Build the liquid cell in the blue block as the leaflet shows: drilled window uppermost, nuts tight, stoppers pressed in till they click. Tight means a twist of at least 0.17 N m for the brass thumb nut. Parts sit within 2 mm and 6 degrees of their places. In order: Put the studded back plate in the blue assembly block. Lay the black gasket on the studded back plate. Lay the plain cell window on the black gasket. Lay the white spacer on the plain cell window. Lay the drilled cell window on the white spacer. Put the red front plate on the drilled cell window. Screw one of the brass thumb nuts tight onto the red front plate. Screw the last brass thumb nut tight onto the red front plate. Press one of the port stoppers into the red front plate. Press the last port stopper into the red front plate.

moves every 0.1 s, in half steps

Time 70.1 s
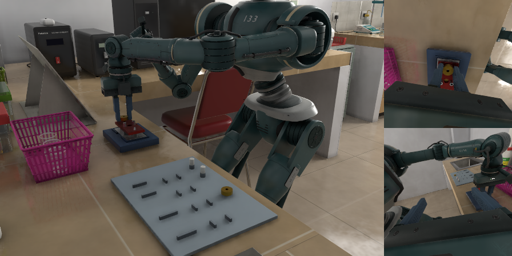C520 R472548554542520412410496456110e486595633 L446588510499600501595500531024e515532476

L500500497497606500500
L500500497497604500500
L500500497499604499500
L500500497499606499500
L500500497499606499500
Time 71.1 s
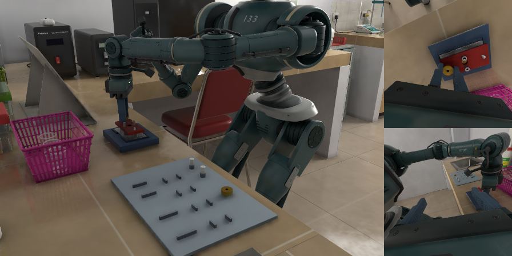C520 R472548554542520412410496456110e486595633 L446588510499600501487501401024e515531476

hold
hold
L501500499500500500500
hold
L501500499500492500510
L500500500500454500506
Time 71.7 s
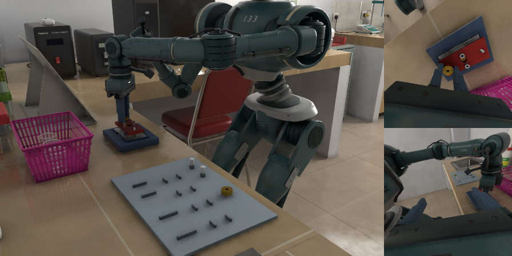C520 R472548554542520412410496456110e486595633 L446588509499600500481500402028e515531476

L500500500500416500500
L499500501500398500500
L500500500501394501500
L501500501501394501500
L500500500500394500500
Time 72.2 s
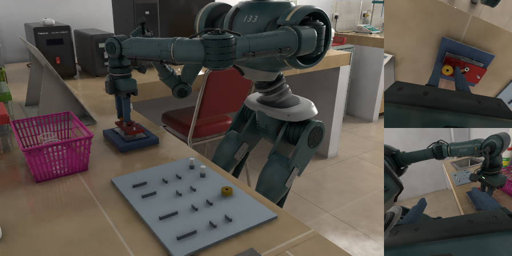C520 R472548554542520412410496456110e486595633 L447588509500600500567500426030e515531476

L500500500500394500500
L500500500500394503500
L500500500500394503500
L500500500501394501500
L500500500501396501500
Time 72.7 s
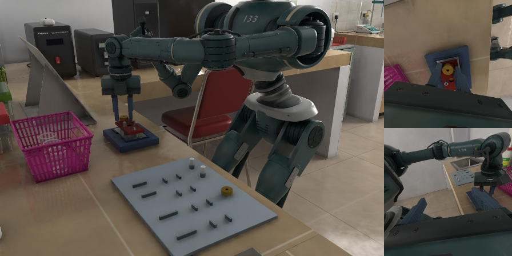C520 R472548554542520412410496456110e486595633 L446588510499600500598501518030e515531476

L500500500500396500500
L500500500500394500500
L500500500501394501500e501508499
L500500500500394503500
L500500500500396500500
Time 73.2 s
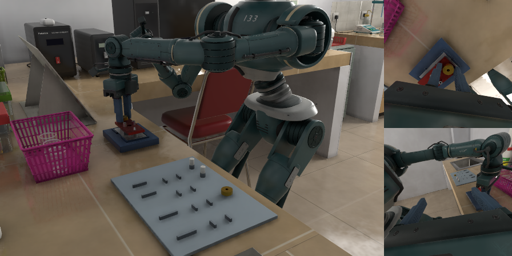C520 R472548554542520412410496456110e486594633 L446588509500600500546500589030e515532476

L500500500500396500500
L500500500501394501500
L500500500500394503500
L500500500499394501500
L501500501501394501500
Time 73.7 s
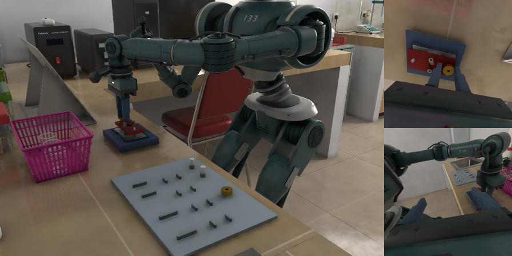C520 R472548554542520412410496456110e486595633 L446588509499600500449500586030e515533476

L500500500501394501500
L500500500501394501500
L499500501500394500500
L500500500500394500500
L500500500501394501500
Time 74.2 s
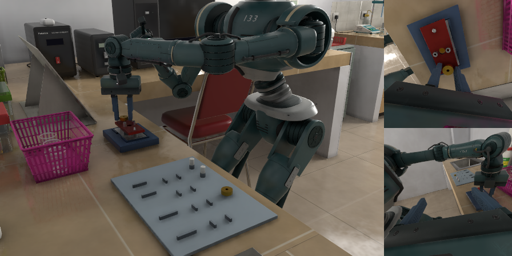C520 R472548554542520412410496456110e486595633 L446588510500600500400500491030e514534476

L501500499501394501500
L500500500500402500500
L500500500500440500500
hold
L500500500500498500500
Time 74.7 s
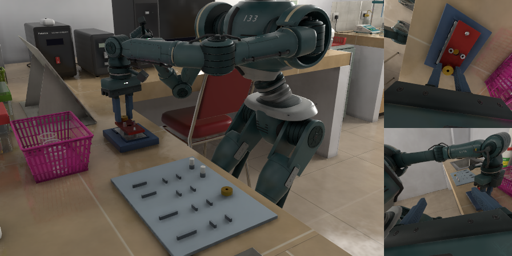C520 R472548554542520412410496456110e486595633 L446588509500600500428500431030e515535476

L500500500500500500500
hold
L500500500500508500488
L500500500500546500500
L500500500499586499500
L500500500499602499500
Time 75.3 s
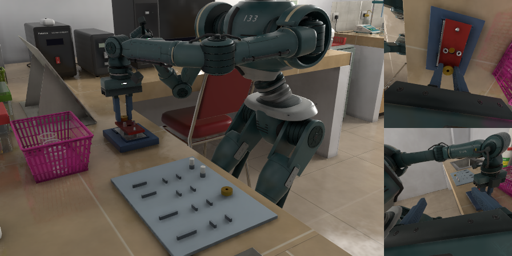C520 R472548554542520412410496456110e486595633 L446588509500600500409500459024e515534476

L500500500499604499500
L500500500499606499500
L500500500500606497500
L501500501500604497500
L503500500499606499500
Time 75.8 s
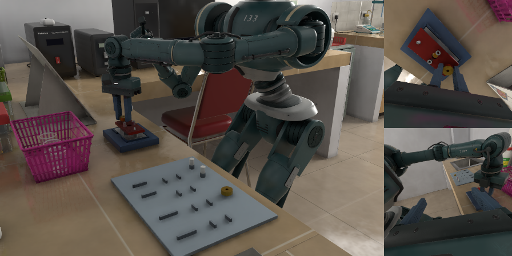C520 R472548554542520412410496456110e486595633 L446588510500600500417500555024e514533476

L501500499499606499500
L501500499500606497500
L501500499499606499500
L501500499499606499500
L501500499499606499500
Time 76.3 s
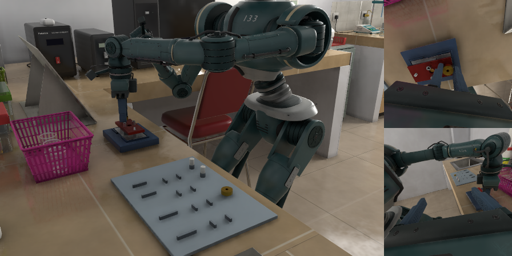C520 R472548554542520412410496456110e486595633 L446588510499600500504500600024e515532476

L501500499499604499500
L503500497499606499500
L502500496499606499500
L502500496499606499500
L502500496499606499500
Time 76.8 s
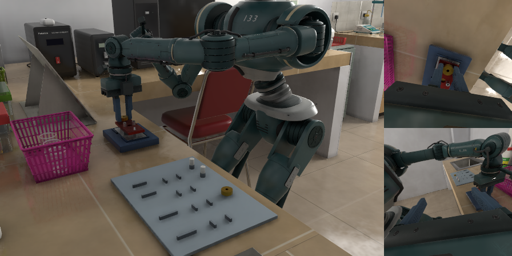C520 R472548554542520412410496456110e486595633 L446588510499600501587500549024e515532476

L502500496497604500500
L500500497497606500500
L500500497497606497500
L500500497499606499500
L500500497499604499500
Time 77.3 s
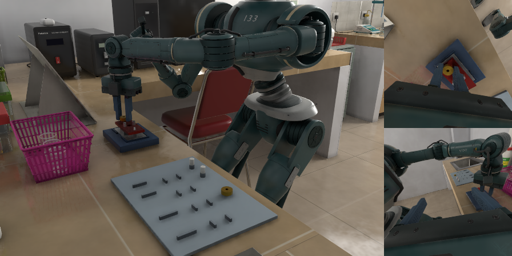C520 R472548554542520412410496456110e486595633 L446588510500600500588501452024e515531476

L500500497499606499500
L500500497499606499500
L500500497499606499500
L500500497499606499500
L500500497497598500500
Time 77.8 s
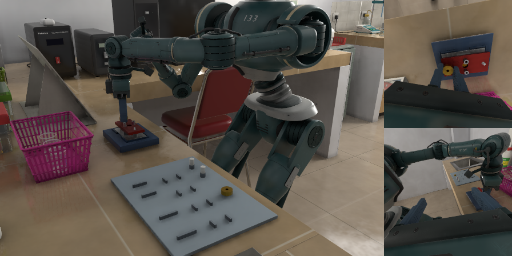C520 R472548554542520412410496456110e486595633 L446588510500600501506501400024e515531476

L499500499497562500500
hold
hold
hold
L500500500500454500510
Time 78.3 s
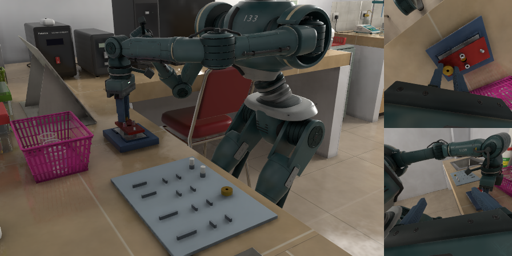C520 R472548554542520412410496456110e486595633 L446588510500600500479500402024e515531476

L500500500500410500506
L500500500499396501500
L500500500500394503500
L500500500501394501500
L500500500501392501500
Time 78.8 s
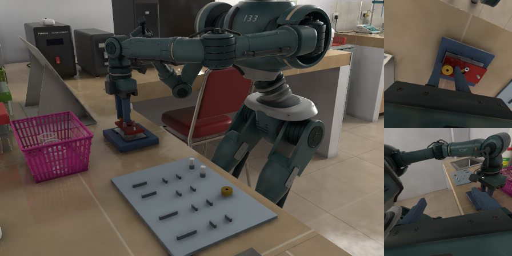C520 R472548554542520412410496456110e486595633 L446588509500600500567500426030e515531476

L500500503501394501500
L500500500501394501500
L500502500500394500500e503510500
L500502500500394500500
L500500500501396501500
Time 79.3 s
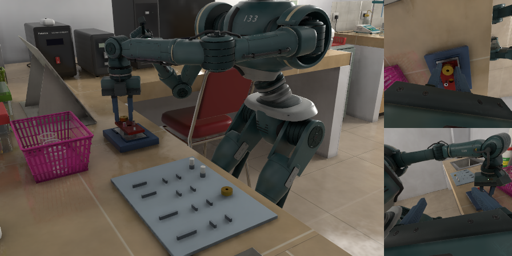C520 R472548554542520412410497456110e486595633 L446588510500600500598500518030e514532476

L500498500500394503500
L500500500500394500500
L500500500500396500500
L500500500501394501500
L500500500501394501500
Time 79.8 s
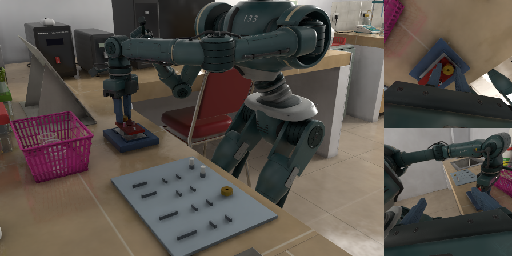C520 R472548554542520412410496456110e486595633 L446588510500600500536500593030e515533476

L500500500500394500500
L500500500499394501500
L500500500499396501500
L500500500501394501500
L500500500501394501500
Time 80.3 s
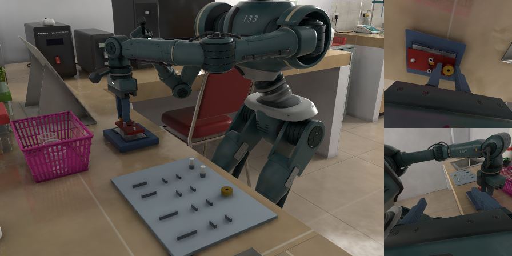C520 R472548554542520412410496456110e486595633 L446588509500600500440500580030e515533476

L500500500501394501500
L500500500501394501500
L500500500500394500500
L500500500500394500500
L500500500500396500500
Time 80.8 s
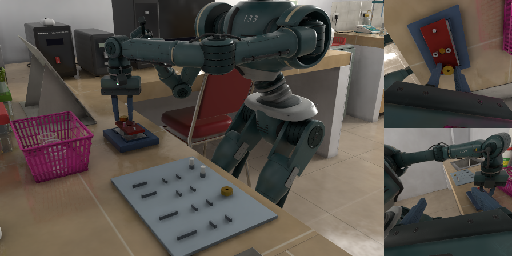C520 R472548554542520412410496456110e486595633 L446588510500600500400500490030e515534476

L501500499500396500500
L500500500500402503500
L500500500500438503500
hold
hold
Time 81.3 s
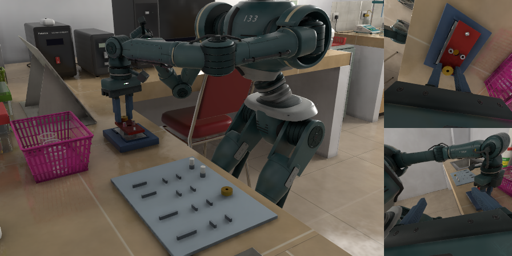C520 R472548554542520412410496456110e486595633 L446588509499600500428499430030e515535476

hold
L501500501500546497488
L501500501500590497500
L499500501499604499500
L500500500500606500500
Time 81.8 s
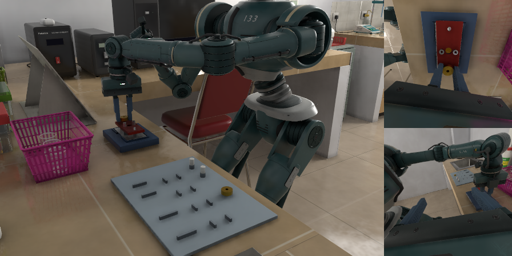C520 R472548554542520412410496456110e486595633 L447588509500600500403500477024e515534476

L500500500500606500500
L500500500499606499500
L500500500499606499500
L501500501499606499500
L503500500500606497500
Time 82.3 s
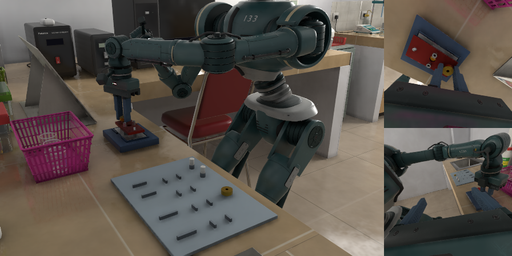C520 R472548554542520412410496456110e486595633 L446588510499600500430499571024e515533476

L503500500500606497500
L503500500499606499500
L503500500499604499500
L503500497497606497500
L503500497497606497500
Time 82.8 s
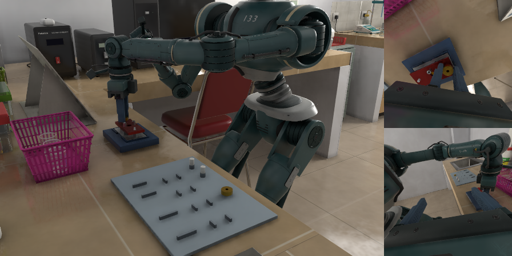C520 R472548554542520412410497456110e486595633 L446588510499600501524500597024e515532476

L503500497499606499500
L503500497499606499500
L502500496499606499500
L502500496499604499500
L502500496497604500500
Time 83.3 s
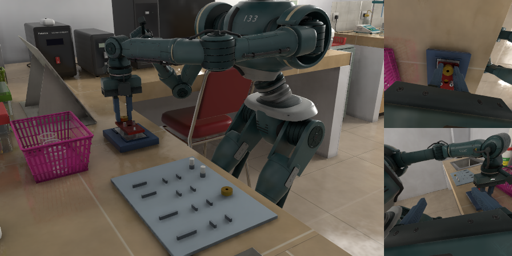C520 R472548554542520412410496456110e486595633 L446588510499600501595500530024e515532476

L502500496497606500500
L500500494499606499500
L500500494499606499500
L502500496497606500500
L500500497497604500500
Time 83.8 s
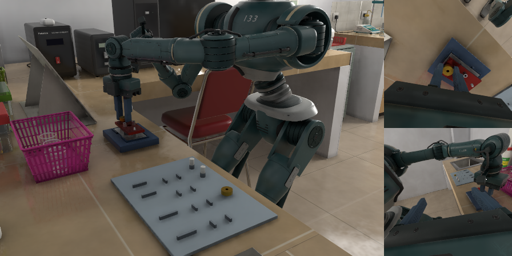C520 R472548554542520412410496456110e486595633 L447588510499600501576501435024e515531476

L500500497497606497500
L500500497497606497500
L500500497499606499500
L499500499500598500500
L499500499500560500500
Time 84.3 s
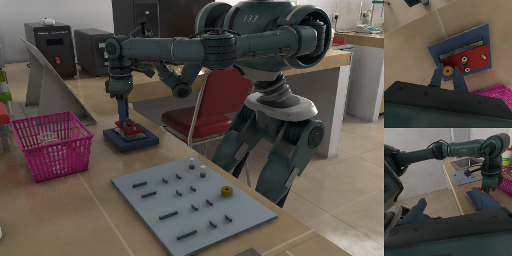C520 R472548554542520412410496456110e486595633 L447588510500600500487500401024e515531476

L499500499500520500500
hold
hold
L499500499500454500510
L499500499499410501506
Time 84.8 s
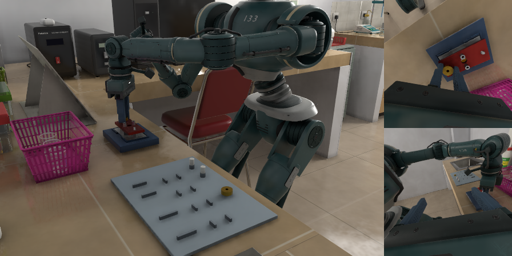C520 R472548554542520412410496456110e486595633 L447588510500600500491500400025e515531476

L499500499499396501500
L500500503501396501500
L501500501501396501500
L500500500501396501500
L500500500501396501500
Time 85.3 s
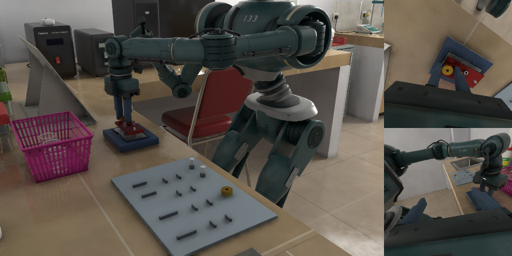C520 R472548554542520412410496456110e486595633 L446588509500600500579500439030e515531476

L500500500501394501500
L500500500500394500500
L500500500500396500500
L500500500501396501500
L500500500500396503500e503510497
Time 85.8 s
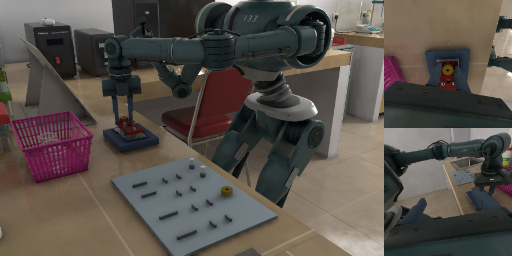C520 R472548554542520412410496456110e486595633 L446588509500600500594500535030e515531476

L500500500500396503500
L500500500501396501500
L500502500500396500500
L500502500500396500500
L500500500501396501500
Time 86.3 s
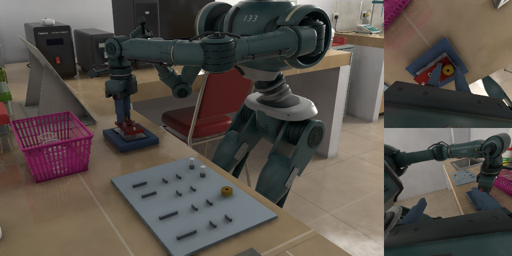C520 R472548554542520412410496456110e486595633 L446588510500600500522500598030e515533476

L500500500501396501500
L500500500500396500500
L500500500500396500500
L500500500500396503500
L500500500500394503500
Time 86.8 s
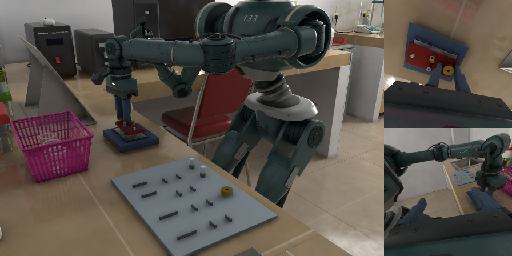C520 R472548554542520412410496456110e486595633 L446588509499600500429500571030e515534476

L500500500501394501500
L500500500500396500500
L500500500500396500500
L501500501501396501500
L500500500501396501500
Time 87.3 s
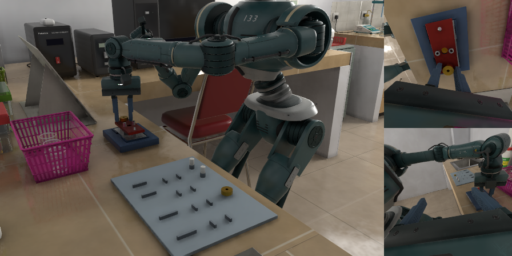C520 R472548554542520412410496456110e486595633 L446588510499600500402499478030e515535476

L500500500500402500500
L500500500500440500500
L500500500500480500500
hold
hold
